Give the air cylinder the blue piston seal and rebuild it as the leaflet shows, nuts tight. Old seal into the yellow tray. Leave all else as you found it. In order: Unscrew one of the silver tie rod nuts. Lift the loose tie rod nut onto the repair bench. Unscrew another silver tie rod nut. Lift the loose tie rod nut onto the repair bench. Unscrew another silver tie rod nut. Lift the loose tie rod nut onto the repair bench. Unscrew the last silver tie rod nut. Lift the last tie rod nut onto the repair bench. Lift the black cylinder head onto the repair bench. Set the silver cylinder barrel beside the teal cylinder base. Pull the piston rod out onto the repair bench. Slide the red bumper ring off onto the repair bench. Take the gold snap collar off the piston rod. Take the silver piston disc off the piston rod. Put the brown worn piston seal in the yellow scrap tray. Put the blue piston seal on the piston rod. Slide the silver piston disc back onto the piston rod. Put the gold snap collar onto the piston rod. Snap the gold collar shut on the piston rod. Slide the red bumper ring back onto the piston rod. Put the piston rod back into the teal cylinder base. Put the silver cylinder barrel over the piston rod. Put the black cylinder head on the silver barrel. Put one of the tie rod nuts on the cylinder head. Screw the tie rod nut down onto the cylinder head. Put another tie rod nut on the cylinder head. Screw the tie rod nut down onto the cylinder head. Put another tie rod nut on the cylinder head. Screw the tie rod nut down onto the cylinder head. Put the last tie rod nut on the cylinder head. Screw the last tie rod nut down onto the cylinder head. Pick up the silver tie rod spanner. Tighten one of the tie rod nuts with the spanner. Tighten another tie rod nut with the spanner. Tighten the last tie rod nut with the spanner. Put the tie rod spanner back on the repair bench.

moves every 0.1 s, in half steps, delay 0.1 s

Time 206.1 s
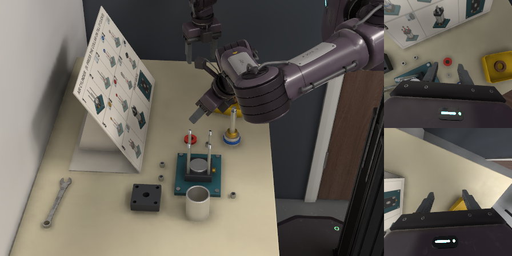C540 R514768646500600500592500538070e561656686 L509762567456585528553500585049e539671475

L491592509501488502500e493548538
L496558505501492502500e493526526
Le498510510
hold
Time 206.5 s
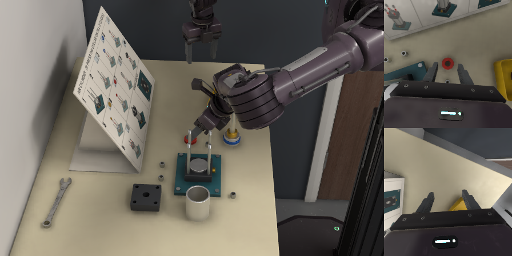C540 R513768646500600500592500538070e561656686 L507777569453585524546500589049e537681482

hold
hold
hold
L501500497
L501500497
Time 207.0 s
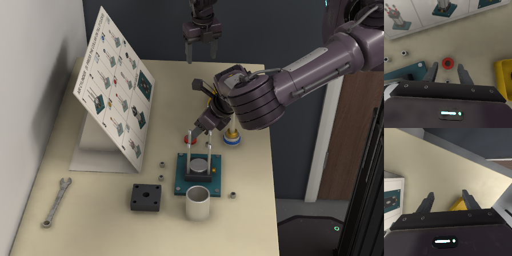C540 R514768646500600500592500538070e561656686 L507777569453585524546500589049e537681482

hold
hold
L495512503
L488524507
L486528507
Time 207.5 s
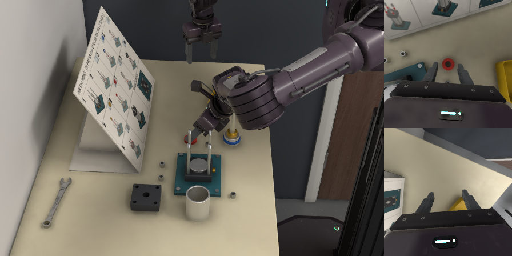C540 R514768646500600500592500538070e561656686 L506779569453585524546500589049e537682483

L488526507
L493514504
hold
hold
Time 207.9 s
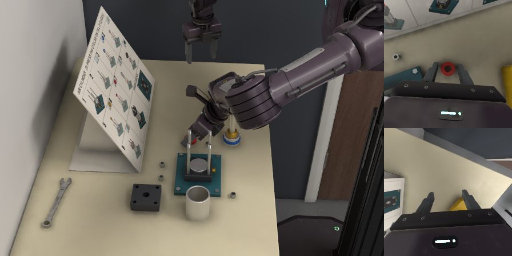C540 R514768646500600500592500538070e561656686 L504784571453585524546500589049e537684486

L504498498500500500483
hold
hold
hold
hold
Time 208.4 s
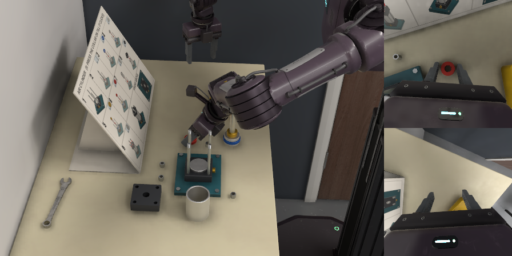C540 R514768646500600500592500538070e561656686 L504784571453585524546500589037e537684486

L501498497
hold
hold
hold
L504472498500506500500
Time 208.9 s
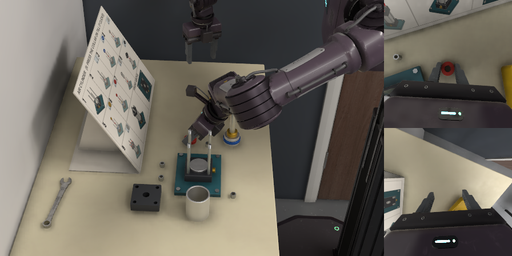C540 R514768646500600500592500538070e561656686 L504784571453585524546500589033e537684486

L506442499499512498500
L513420500499520498500
L525408500496528497500
L540406499496534497500
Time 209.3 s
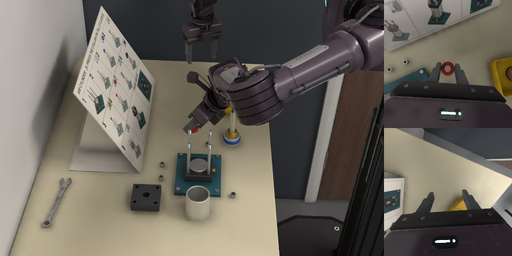C540 R514768646500600500592500538070e561656686 L506770571457585529556500583033e537678482

L554410499498538496500e511442469
L567420498498542496500e513446464
L579432499499546498500e521460466
L590454500502556499500e526472459
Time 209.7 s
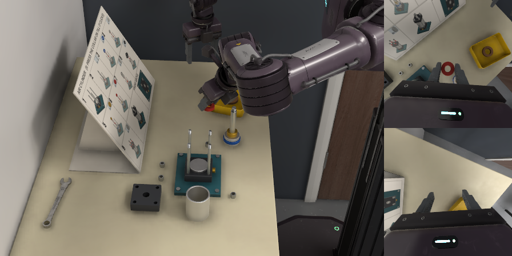C540 R514768646500600500592500538070e561656686 L518751571469587539578500562033e539666474

L592476499505564502500
L564506500505554502500
L531528499505536502500
L511524499503518501500
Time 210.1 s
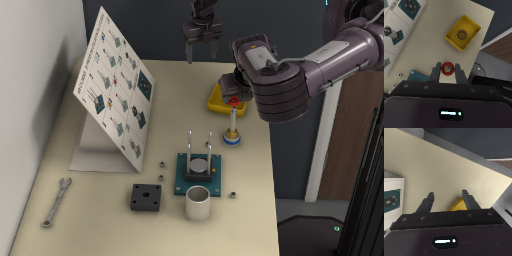C540 R514767646500600500592500538070e561656686 L534749571486585551597500526033e545663466

hold
L503500501
hold
hold
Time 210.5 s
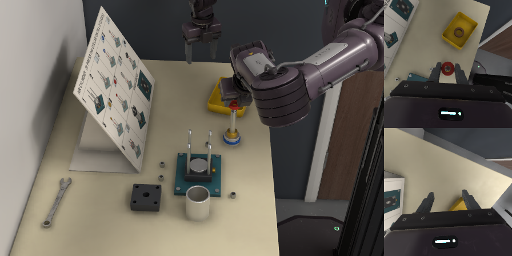C540 R514768646500600500592500538070e561656686 L534751571488585552598500521033e545664465

hold
L500508500
L500518500
L501524502
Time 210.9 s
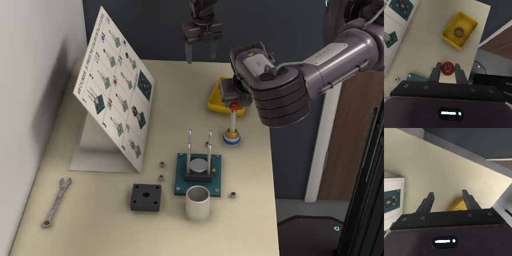C540 R514768646500600500592500538070e561656686 L534753571488585552598500521033e545665465

L503528501
L504540498
L503552496500500500497
L503566496500500500505
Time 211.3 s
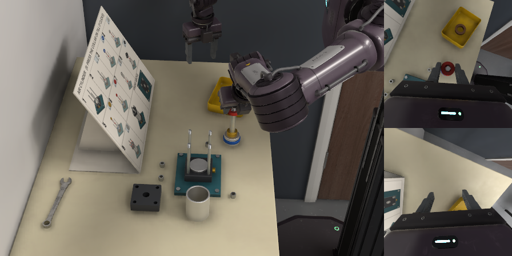C540 R514767646500600500592500538070e561656686 L534759572488585552598501521035e545669466

L500566500
L502550499e494522514
L502534499500498500514
L502516499
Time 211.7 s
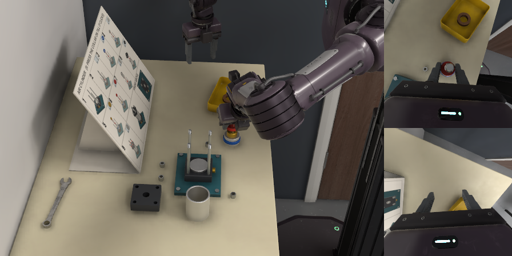C540 R513768646500600500592500538070e561656686 L534772571489585552598500521035e544675469

hold
hold
hold
hold
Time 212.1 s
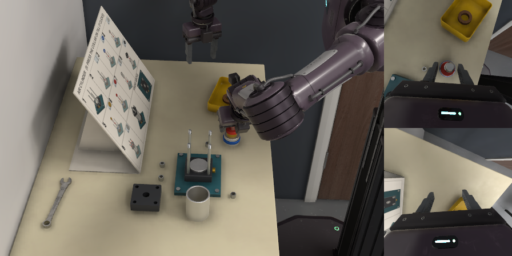C540 R514768646500600500592500538070e561656686 L534774571488585552598500522049e544676469

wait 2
L506472486498500501500
L508444473496500500496
L508424473489500497500
L507414478481502494490
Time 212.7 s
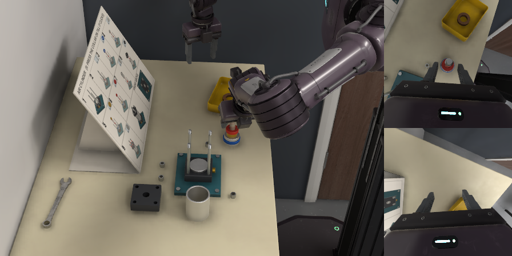C540 R514768646500600500592500538070e561656686 L535766568489586550598500522049e546672466

L503418489471502493500
L501432502464500492495e443432580
L498460513460500492500e435442607
L497484520459500490500e440460627
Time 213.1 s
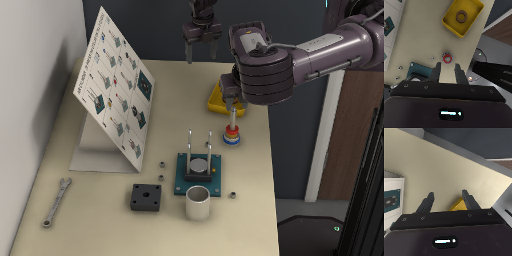C540 R514768646500600500592500538070e561656686 L535750566493595530598500521034e539659473

L499500519459500490500
L500506513462500493500
L503504505476500497500
hold
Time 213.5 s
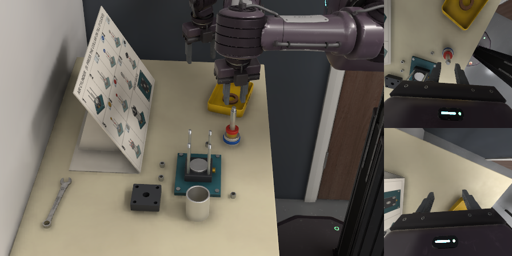C540 R513768646500600500592500538070e561656686 L534750570500600502598500521034e529653499

hold
hold
hold
hold
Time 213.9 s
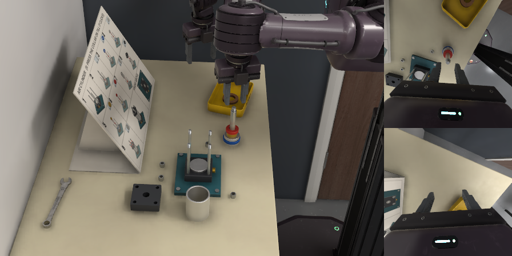C540 R514767646500600500592500538070e561656686 L535750570500600500598500521034e528652502

hold
L503498501
hold
hold
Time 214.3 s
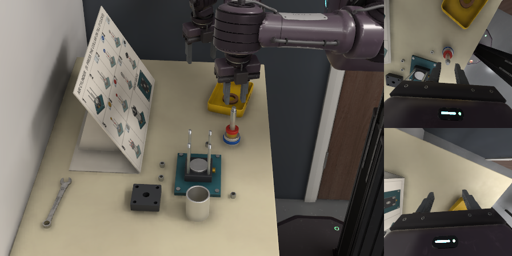C540 R514768646500600500592500538070e561656686 L534750570500600500598500521034e528652503

L500518496
L500536496
L503540496
L501538497
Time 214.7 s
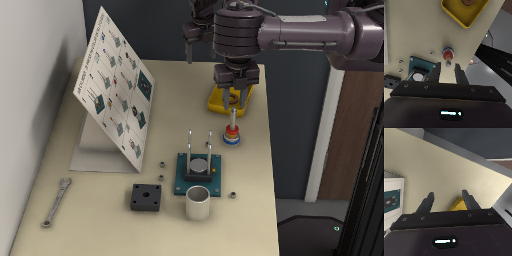C540 R514768646500600500592500538070e561656686 L534755570500600500598500521034e528655503

L503540496
L504536498
L504520498
L502506499
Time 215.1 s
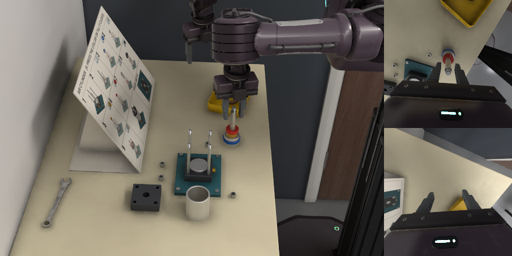C540 R514768646500600500592500538070e561656686 L534763570500600500598500521034e527660505

hold
L501498497500500500466
hold
hold
hold
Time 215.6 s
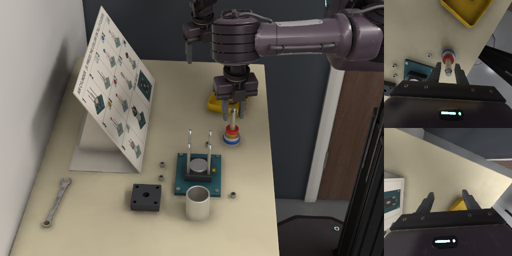C540 R514768646500600500592500538070e561656686 L534764570500600500598500521034e527660505

hold
hold
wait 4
L503498496
hold
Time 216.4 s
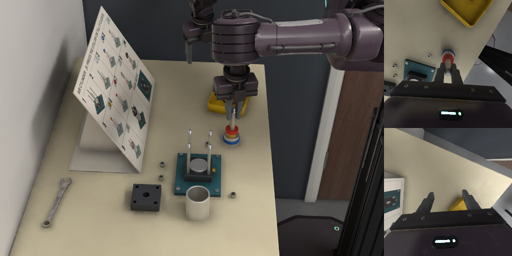C540 R514768646500600500592500538070e561656686 L534764570500600500598500521015e527660505

hold
hold
L503474496
L502446495
L498420492500504500500
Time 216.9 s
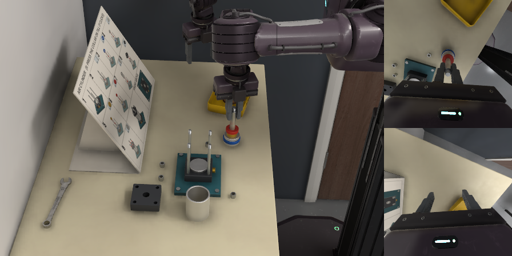C540 R514768646500600500592500538070e561656686 L534762569500600500598500521015e528659504

L494406485500508500500e511428478
L487402475501508502500e520410469
L480408467501508502500e526422459
L473416453500508500500e535426454
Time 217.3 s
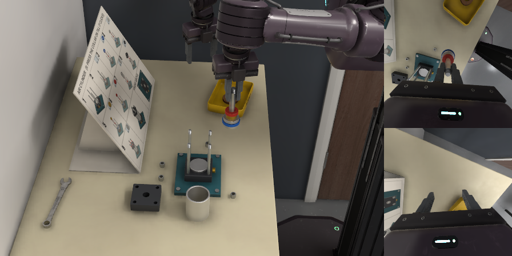C540 R514768646500600500592500538070e561656686 L532743566500600500599500517015e530644498

L466424444500508500500e539436450
L458438434500510500500e539460441
L454452427500512500500e536478440
L450466422500512500500e534490444
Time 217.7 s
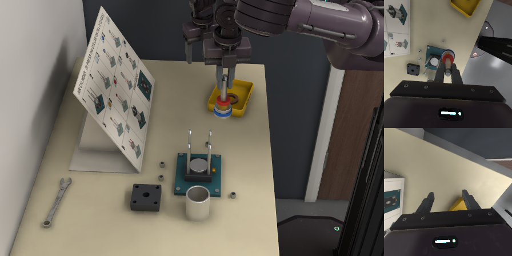C540 R514768646500600500592500538070e561656686 L525726555500600500599500510015e539631486

L449482421500512500500e529498453
L455504429500514500500e520506465
L466524444498516501500
L483548468
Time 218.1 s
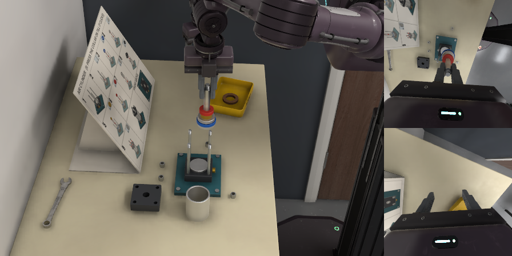C540 R514768646500600500592500538070e561656686 L513723538500600501600500500015e545631475

L497566490
L503574501
L504576503
L503574501
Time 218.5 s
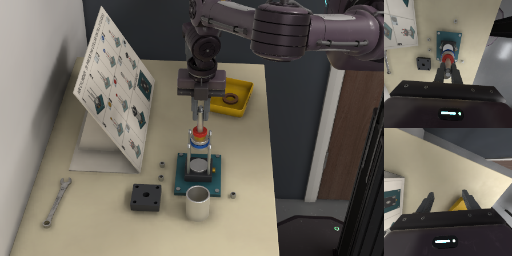C540 R514768646500600500592500538070e561656686 L511737534500600500600500496015e543637474

L504566498
L504538498
L504510500
L503496501
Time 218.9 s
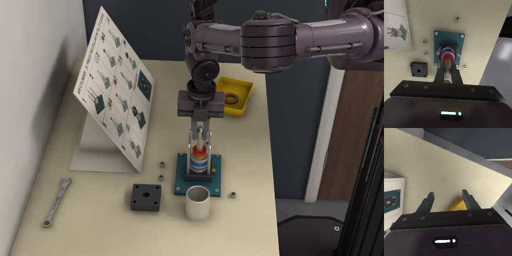C540 R513768646500600500592500538070e561656686 L511751534500600499600500496015e539644476

hold
hold
hold
L501500502
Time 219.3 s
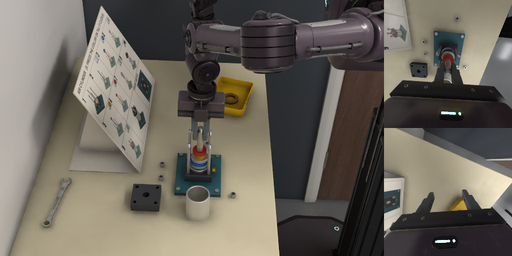C540 R514768646500600500592500538070e561656686 L511751534500600500600500496015e539645476

L502502504
L501504502
L502506499
L504504498
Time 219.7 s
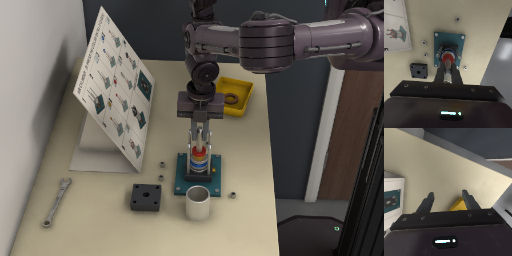C540 R514768646500600500592500538070e561656686 L510753535500600500600500496015e538645477

hold
hold
L502500499500500500519
hold
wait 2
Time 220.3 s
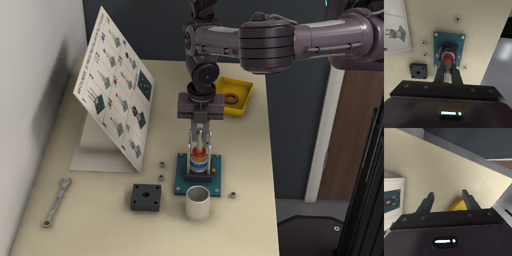C540 R514768646500600500592500538070e561656686 L511753535500600500600500496019e538646477

hold
hold
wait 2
L504470498
L503442496500496500513
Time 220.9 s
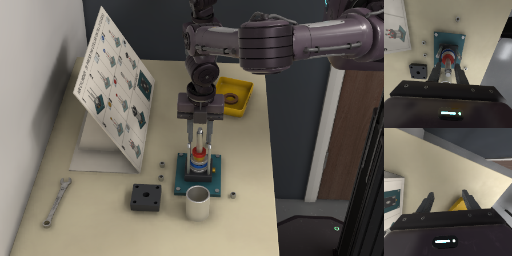C540 R514768646500600500592500538070e561656686 L511753535500600500600500496034e538646477

L501440488501470502500
L503456476502442499530
L501478447502420499500
L499500421500408500539
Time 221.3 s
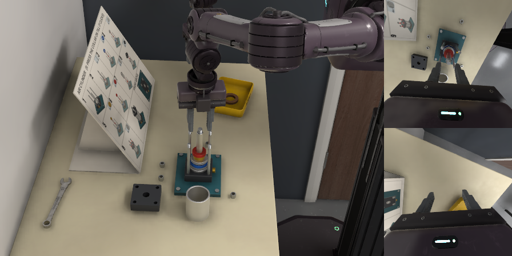C540 R514768646500600500592500538070e561656686 L511742532500600500598500519041e542642472

L500522410500408500500
L501538409500412500500
L501552416500416500500e534528462
L501562429500418500500
